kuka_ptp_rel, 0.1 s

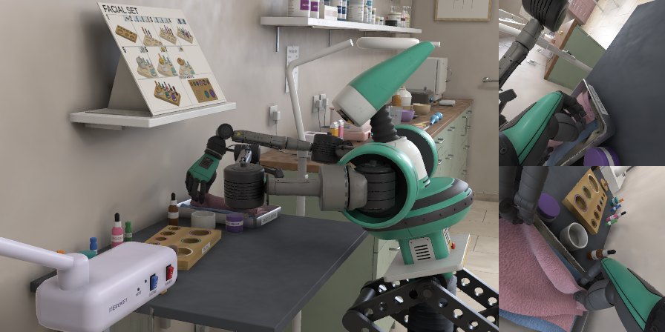R joints 103 33 -73 62 -87 73 115, 711 -171 838, 28 -22 -93, 10 97 -20, 1, tips 16 36 125, 22 51 126, 3 52 126, -13 47 122, -28 49 109. L joints 106 22 -85 97 89 -50 -27, 526 -125 842, 30 -9 -95, 11 99 -6, 0, tips 16 -51 120, 21 -68 125, 4 -65 124, -13 -64 121, -28 -66 109. Torso joints 113. Base. Camera -192 1761 1343, 35 -92 -18, -93 -36 2

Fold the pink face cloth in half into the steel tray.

R: PTP_REL {A1 0.17, A2 -0.35, A3 -0.33, A4 -0.06, A5 -0.50, A6 0.19, A7 0.46}
R: GRIP(0.0)
L: PTP_REL {A1 -0.05, A2 0.16, A3 0.03, A4 0.06, A5 0.06, A6 -0.02, A7 -0.14}
L: GRIP(0.5)
